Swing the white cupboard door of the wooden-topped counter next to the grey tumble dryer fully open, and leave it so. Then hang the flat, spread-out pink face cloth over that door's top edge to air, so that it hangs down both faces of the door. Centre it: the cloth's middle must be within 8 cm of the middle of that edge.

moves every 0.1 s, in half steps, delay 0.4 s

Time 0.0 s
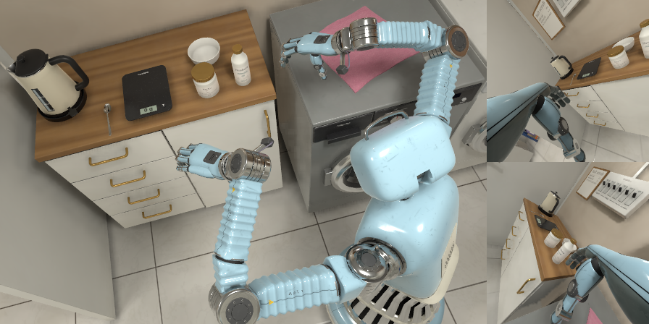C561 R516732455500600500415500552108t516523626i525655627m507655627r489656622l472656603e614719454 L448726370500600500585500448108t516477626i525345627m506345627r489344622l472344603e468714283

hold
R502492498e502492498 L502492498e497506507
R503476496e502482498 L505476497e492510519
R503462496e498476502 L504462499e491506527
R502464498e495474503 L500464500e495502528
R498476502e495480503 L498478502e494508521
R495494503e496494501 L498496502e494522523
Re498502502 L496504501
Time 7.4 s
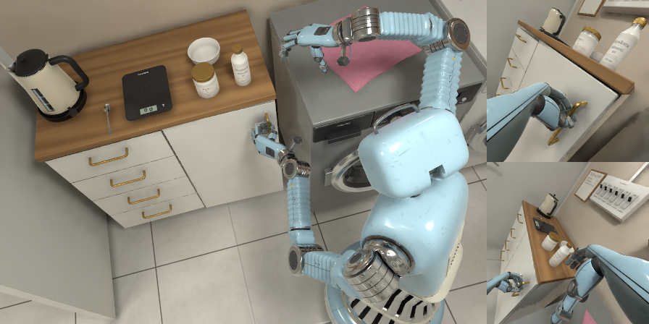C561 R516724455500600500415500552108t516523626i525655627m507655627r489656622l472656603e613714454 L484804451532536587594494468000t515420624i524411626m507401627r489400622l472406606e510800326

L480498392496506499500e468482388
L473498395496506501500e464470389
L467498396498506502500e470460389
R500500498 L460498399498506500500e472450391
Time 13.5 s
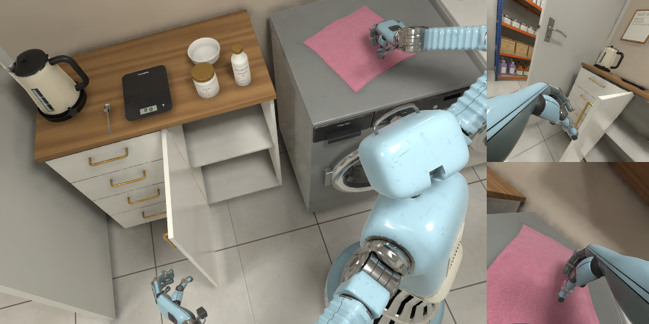C561 R583762497500600501481500598044t516559628i525619627m507619627r489620622l472623606e644686416 L415789313528551581596494471045t516441627i525380627m506380627r489379622l472377606e493722241

R500520498
Ri500499500m500499500r500499500l500499500
Rt500504499i500495500m500495500r500495500l500495500
hold
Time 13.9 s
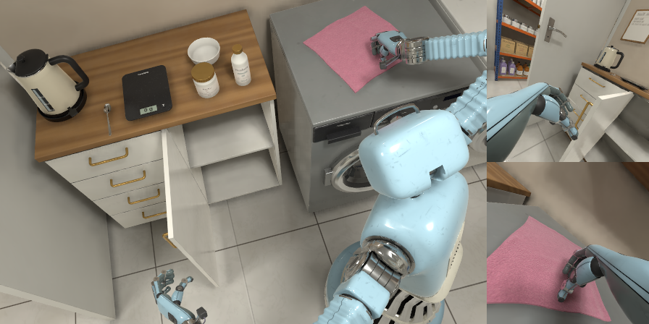C561 R585772496500600501479499598044t516559628i525619627m507619627r489620622l472623606e646689418 L415789313528551581596494471045t516441627i525380627m506380627r489379622l472377606e493722241

Rt500505499i500495500m500495500r500495500l500495500
Rt501505499i500495500m500495500r500495500l500495500
Rt501505499i500495500m500495500r500495500l500495500
Rt500505501i500495500m500495500r500495500l500495500
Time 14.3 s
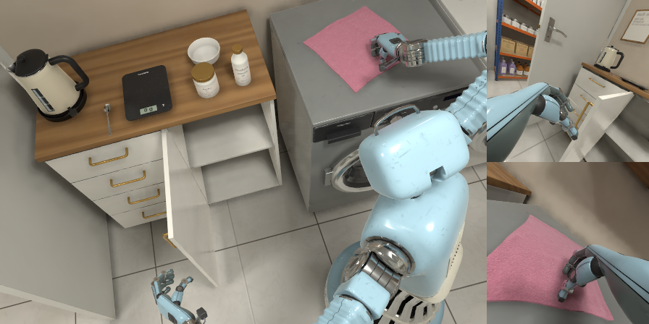C561 R585773496500600501479499598043t516559628i525619627m507619627r489620622l472622606e645690419 L415789312528551581596494471045t516441627i525380627m506380627r489379622l472377606e493722241

Rt500505500i500495501m500495501r500495500l500495500
Rt500505500i500495501m500495501r500495500l500495500
Rt500505499i500495500m500495500r500495500l500495500
Ri500495500m500495500r500495500l500495500
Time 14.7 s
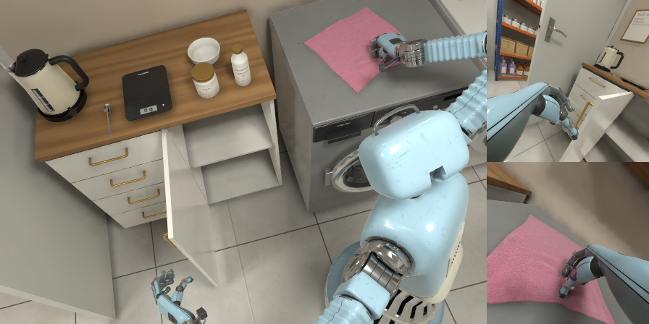C561 R585773496500600501479499598028t516567626i525612627m507612627r489612622l472614606e645690419 L415789312528551581596494471045t516441627i525380627m506380627r489379622l472377606e493722241

Ri500495500m500495500r500495500l500495500
Ri500495501m500495500r500495500l500495500
Ri500495501m500495501r500495500l500495500
Rt500495501i500495500m500495500r500495500l501494500
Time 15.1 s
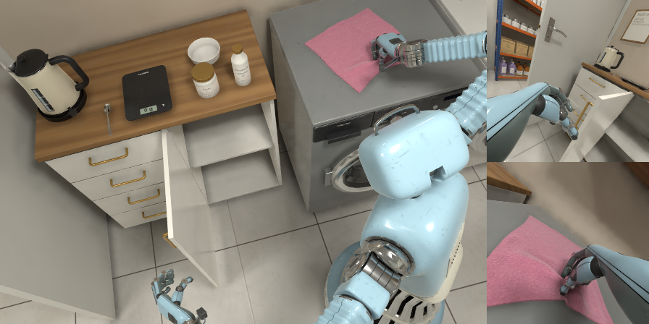C561 R585773496500600501479499598018t516572626i525606627m507606627r489605622l472608606e645690419 L415789312528551581596494471045t516441627i525380627m506380627r489379622l472377606e493722241

Rt500496502i500495500m500495500r500495500l501494500
Ri500495500m500495500r500495500l500495500
Ri500495500m500495500r500495500l500496500
Ri500495500m500495500r500496500
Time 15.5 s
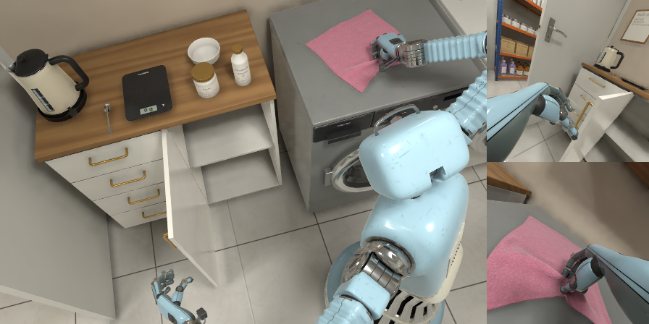C561 R585773496500600501479499598009t516574626i525600627m507599627r489599622l472601606e645690419 L415789312528551581596494471045t516441627i525380627m506380627r489379622l472377606e493722241

Rt501508498i499498500m500499500
Rt501514495i498496498m500498498
Rt502520493i498493497m499497498
Rt502519493i498491497m499495498
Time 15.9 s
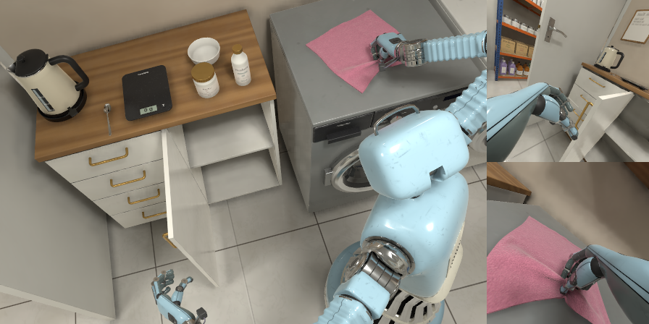C561 R585773496500600501479499598005t516573628i525595627m507594627r489593622l472595606e645690419 L415789312528551581596494471045t516441627i525380627m506380627r489379622l472377606e493722241

R497494506502500500500
R488472510506500501500e505504497
R473446515509498504500i498491497
R461428515513498505500
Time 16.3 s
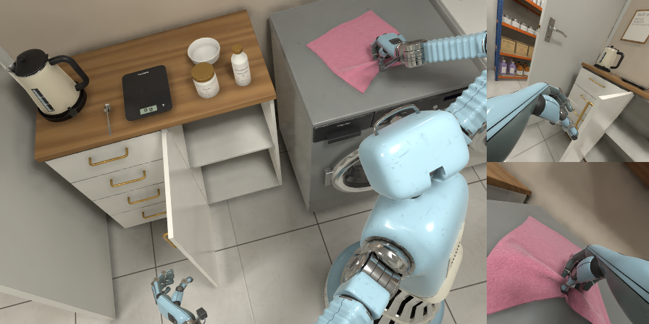C561 R585773496500600501479499598001t515576626i525593627m507594627r489590622l473593606e645690419 L415789312528551581596494471045t516441627i525380627m506380627r489379622l472377606e493722241

R446426514518496503500
R430430513519492506500
R421432509519490508500
R415434506519488508500
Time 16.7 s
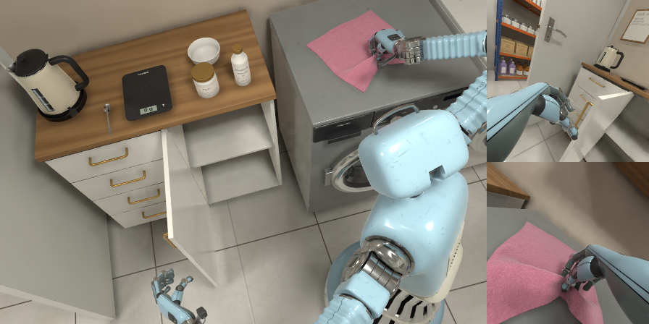C561 R582767498499600505478495597000t515577625i525593627m506594627r489590622l473593606e646690418 L415789313528551581596494471045t516441627i525380627m506380627r489379622l472377606e493722241

R414436500519486508500
R419436489519482510500e488520530
R424434473519478510500
R427436458518474512500
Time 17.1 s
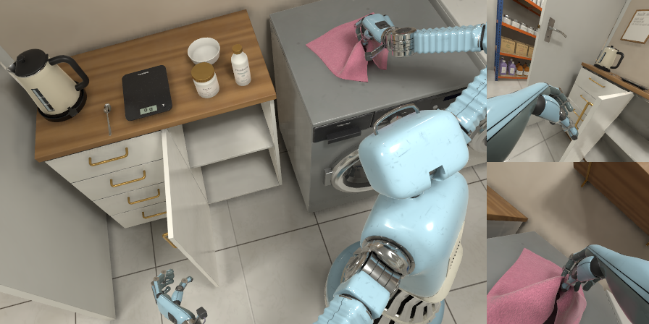C561 R570753501495599516475483595000t516578625i525594627m506595627r489590622l473593606e644691422 L415789312528551581596494471045t516441627i525380627m506380627r489379622l472377606e493722241

R433440447516470513500
R440442440514466513500
R446444433512466512500
R450450430512466512500
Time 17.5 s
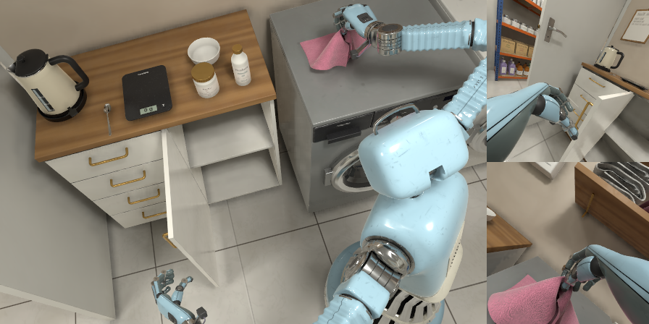C561 R551739500487595529465468588000t516578625i525594627m506595627r489590622l473593606e641694429 L415789312528552581596494471045t516441627i525380627m506380627r489379622l472377606e493722241

R453452426512464512500
R457454425510464512500e511512496
R457454425508466512500
R455454426508464512500
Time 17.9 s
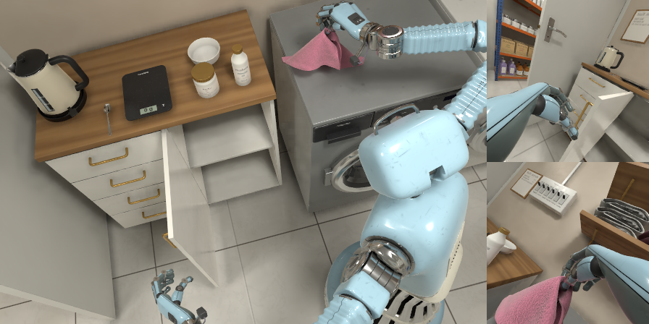C561 R534723487469588535448453572000t516579625i525595627m506595627r489590622l473593606e642695428 L415789313528551581596494471045t516441627i525380627m506380627r489379622l472377606e493722241

R455454426510464512500
R457452427510464512500
R460456431508468512500
R463460438508470512500
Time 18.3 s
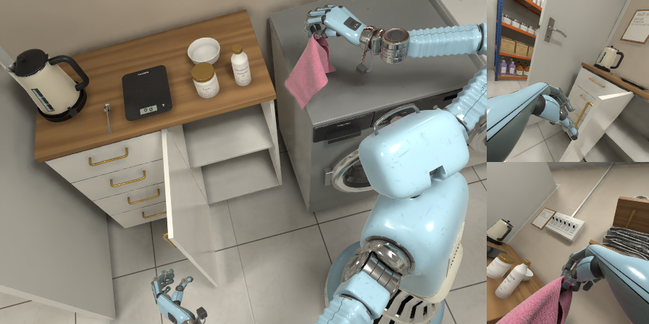C561 R523712470453582532437443552000t516579625i525595627m506595627r489590622l473593606e644697427 L415789313528551581596494471045t516441627i525380627m506380627r489379622l472377606e493722241

R474472456505478507500
R489486482
R499496496500498502500
hold
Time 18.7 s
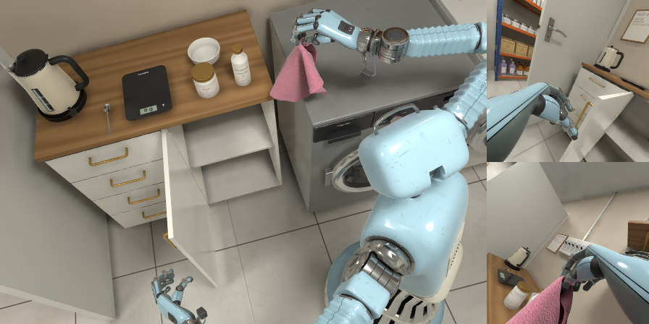C561 R513702454439575524431434530000t516579625i525595628m506595627r489590622l473593606e642698430 L415789312528551581596494471045t516441627i525380627m506380627r489379622l472377606e493722241

R502500502
hold
hold
hold
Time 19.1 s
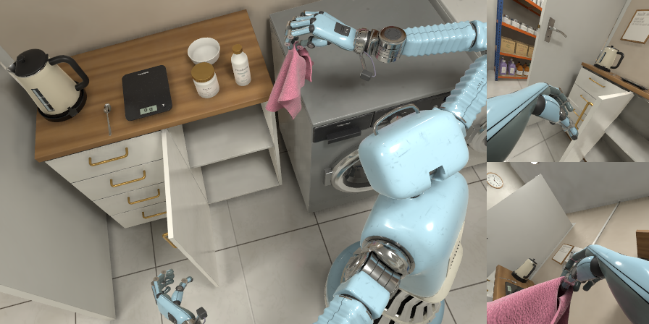C561 R509698447434573519430432522000t516579625i525595628m506595627r489590622l473593606e640699433 L415789312528551581596494471045t516441627i525380627m506380627r489379622l472377606e493722241

hold
hold
hold
hold
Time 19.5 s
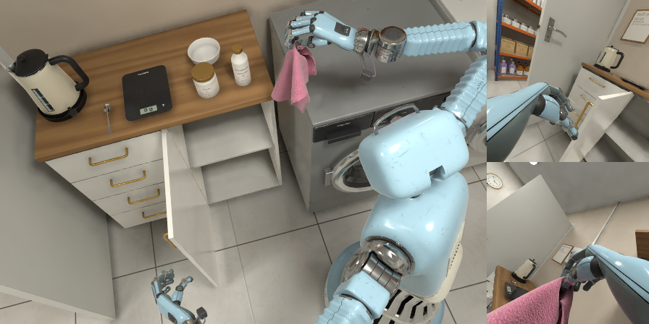C561 R509698448434573519431431522000t516579625i525595628m506595627r489590622l473593606e640699433 L415789312528551581596494471045t516441627i525380627m506380627r489379622l472377606e493722241

hold
hold
hold
hold
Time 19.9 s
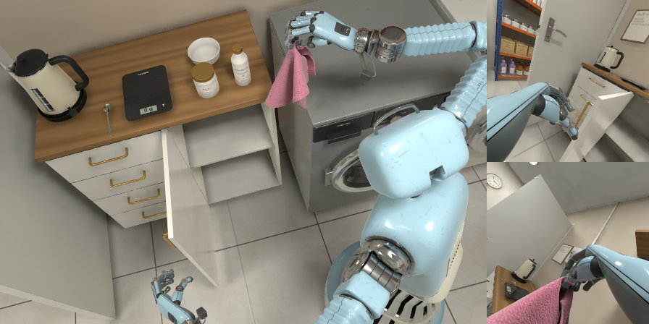C561 R509698448434573519431431522000t516579625i525595628m506595627r489590622l473593606e640699433 L415789313528551581596494471045t516441627i525380627m506380627r489379622l472377606e493722241

hold
hold
hold
hold
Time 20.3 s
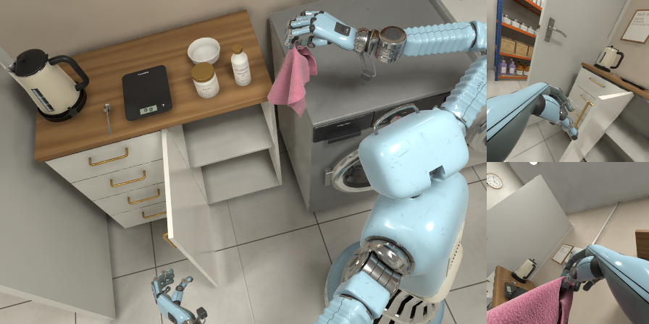C561 R509698448434573519431431522000t516579625i525595628m506595627r489590622l473593606e640699433 L415789313528551581596494471045t516441627i525380627m506380627r489379622l472377606e493722241

hold
hold
hold
hold
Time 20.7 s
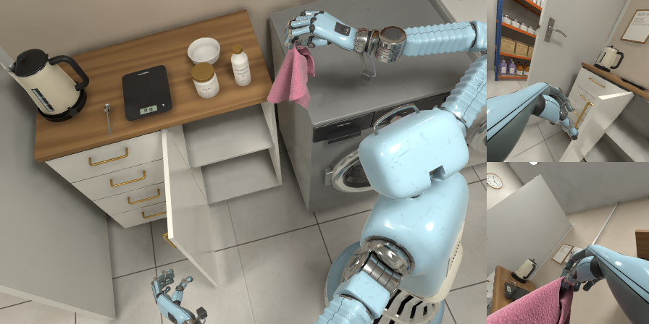C561 R509698448434573519431431522000t516579625i525595628m506595627r489590622l473593606e640699433 L415789312528551581596494471045t516441627i525380627m506380627r489379622l472377606e493722241

hold
hold
hold
hold
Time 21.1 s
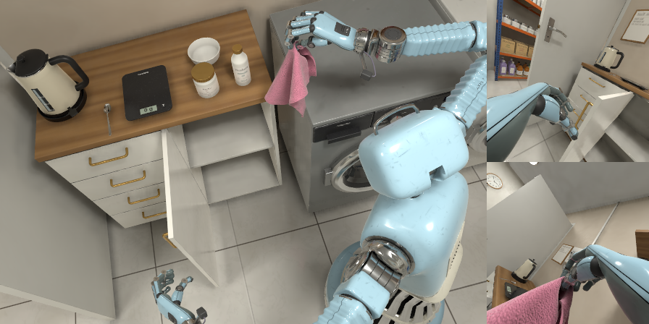C561 R509698448434573519431431522000t516579625i525595628m506595627r489590622l473593606e640699433 L415789312528551581596494471045t516441627i525380627m506380627r489379622l472377606e493722241

hold
hold
hold
hold
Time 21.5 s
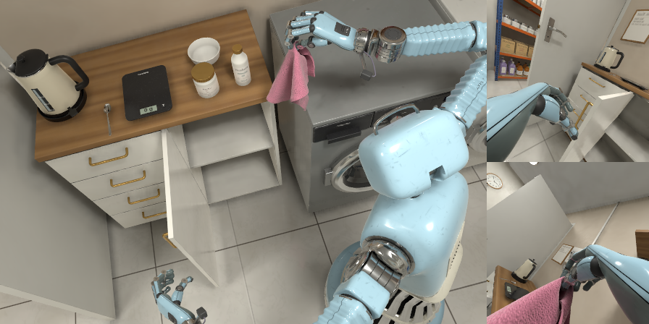C561 R509698448434573519431431522000t516579625i525595628m506595627r489590622l473593606e640699433 L415789312528551581596494471045t516441627i525380627m506380627r489379622l472377606e493722241

hold
hold
hold
hold
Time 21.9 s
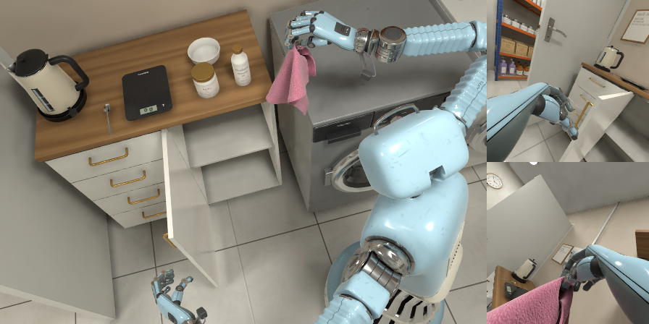C561 R509698448434573519431431522000t516579625i525595628m506595627r489590622l473593606e640699433 L415789312528551581596494471045t516441627i525380627m506380627r489379622l472377606e493722241

hold
hold
hold
hold
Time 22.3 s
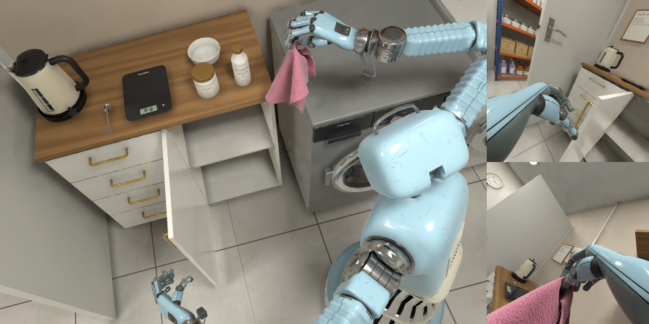C561 R509698448434573519431431522000t516579625i525595628m506595627r489590622l473593606e640699433 L415789312528551581596494471045t516441627i525380627m506380627r489379622l472377606e493722241

hold
hold
hold
hold
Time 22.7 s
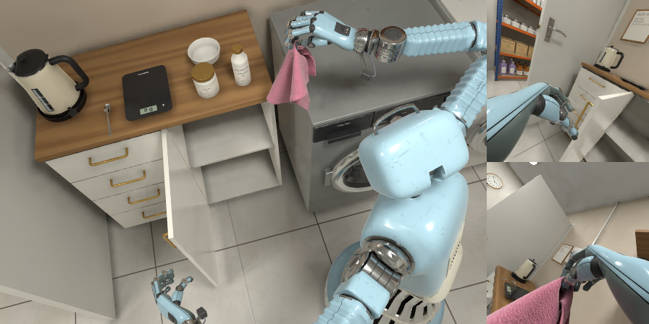C561 R509698448434573519431431522000t516579625i525595628m506595627r489590622l473593606e640699433 L415789312528551581596494471045t516441627i525380627m506380627r489379622l472377606e493722241

hold
hold
hold
hold
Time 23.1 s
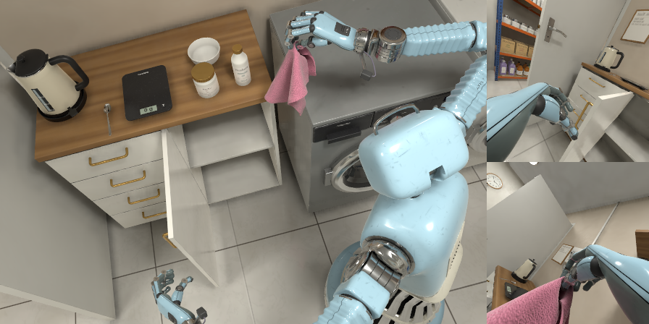C561 R509698448434573519431431522000t516579625i525595628m506595627r489590622l473593606e640699433 L415789312528551581596494471045t516441627i525380627m506380627r489379622l472377606e493722241

hold
hold
hold
hold
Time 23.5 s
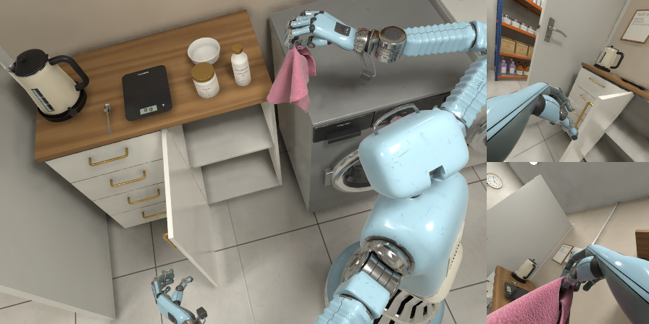C561 R509698448434573519431431522000t516579625i525595628m506595627r489590622l473593606e640699433 L415789312528551581596494471045t516441627i525380627m506380627r489379622l472377606e493722241

hold
hold
hold
hold
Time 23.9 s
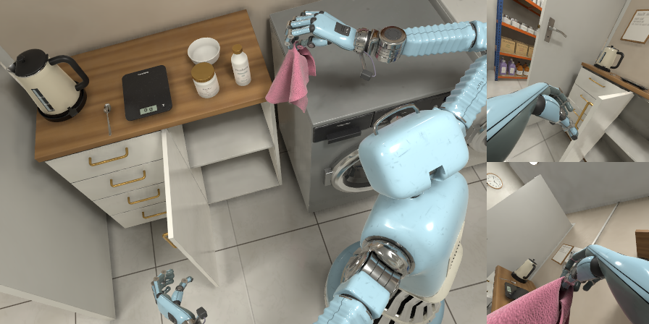C561 R509698448434573519431431522000t516579625i525595628m506595627r489590622l473593606e640699433 L415789312528551581596494471045t516441627i525380627m506380627r489379622l472377606e493722241

hold
hold
hold
hold
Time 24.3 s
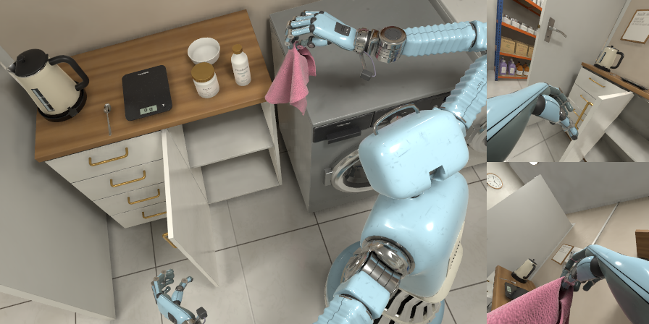C561 R509698448434573519431431522000t516579625i525595628m506595627r489590622l473593606e640699433 L415789312528551581596494471045t516441627i525380627m506380627r489379622l472377606e493722241

hold
hold
hold
hold
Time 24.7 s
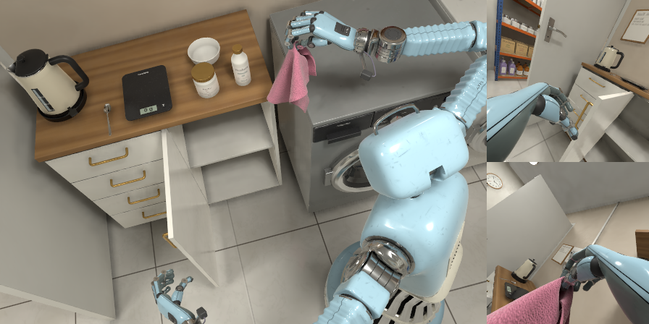C561 R509698448434573519431431522000t516579625i525595628m506595627r489590622l473593606e640699433 L415789312528551581596494471045t516441627i525380627m506380627r489379622l472377606e493722241

hold
hold
hold
hold
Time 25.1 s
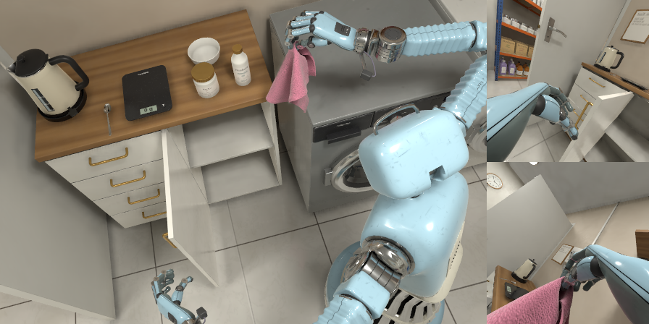C561 R509698448434573519431431522000t516579625i525595628m506595627r489590622l473593606e640699433 L415789312528551581596494471045t516441627i525380627m506380627r489379622l472377606e493722241

R469500480500498498500
R436498459500494498500
R416500449499492496500
R410498446501492496500 L500500500
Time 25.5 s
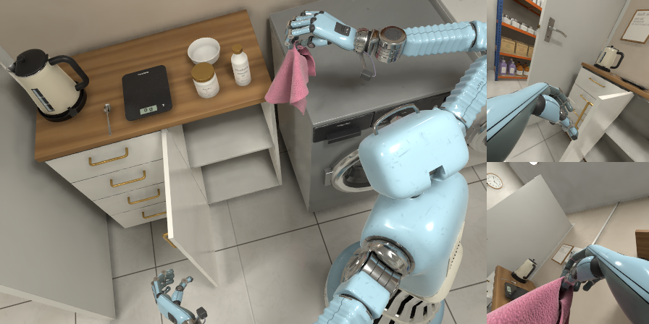C561 R509698448434573519431431522000t516579625i525595628m506595627r489590622l473593606e640699433 L415789312528551581596494471045t516441627i525380627m506380627r489379622l472377606e493722241

R409496444501492496500e358546575
R409496442501492496500e352536549
R410496438500492498500e360524528
R409498442500492498500e368518512 L500498498
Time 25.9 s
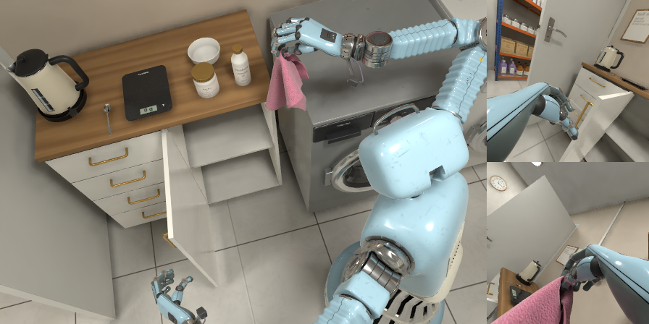C561 R497698441435574517428433520000t516579625i525595628m506595627r489590622l473593606e627703445 L415789312528552581596494471045t516441627i525380627m506380627r489379622l472377606e493722241

R409496442500492498500
R409498442499492496500
R409496442499490496500
R409496444500492498500
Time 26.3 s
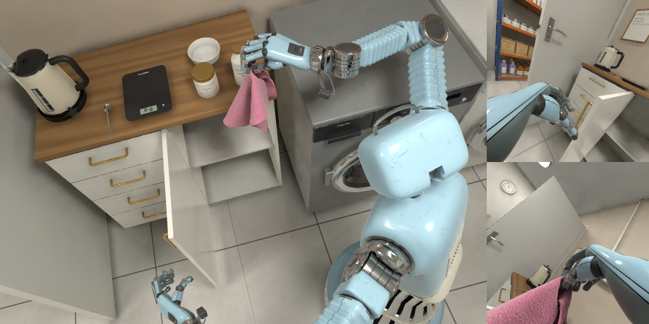C561 R480698429437577513425436516000t517579625i525595628m506595627r489590622l473593606e595711457 L415789313528552581596494471045t516441627i525380627m506380627r489379622l472377606e493722241

R408496446500492500500 L502500500
R408498448500492500500
R407498452500492502500
R405498455499494504500
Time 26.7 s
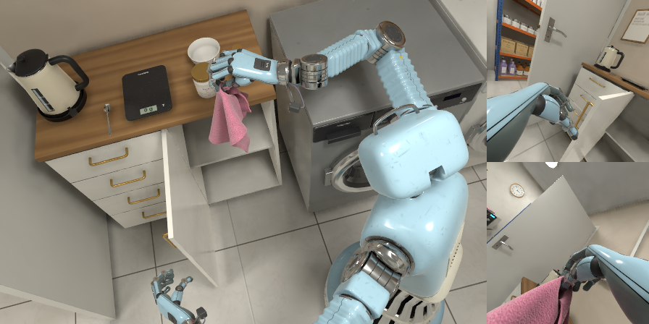C561 R457698415440580509421439511000t517579625i525595628m506595627r489590622l473593606e568712454 L415789312528552581596494471045t516441627i525380627m506380627r489379622l472377606e493722241

R402500459500494508500
R401498463500494510500
R400500471500494512500
R399502475501496516500
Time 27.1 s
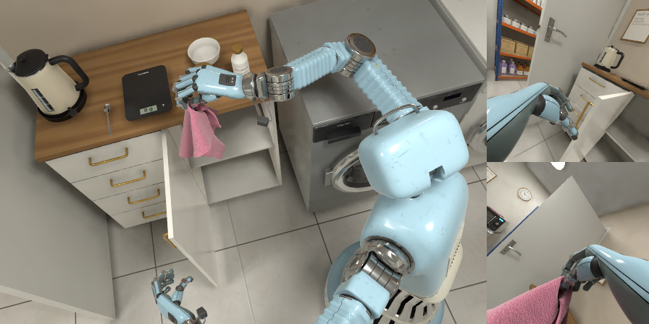C561 R439698404441581506420441507000t517579625i525595628m506595627r489590622l473593606e547712444 L415789312528552581596494471045t516441627i525380627m506380627r489379622l472377606e493722241

R397504483501496518500
R401504485501496518500
R416512490501498516500
R432520493501498515500
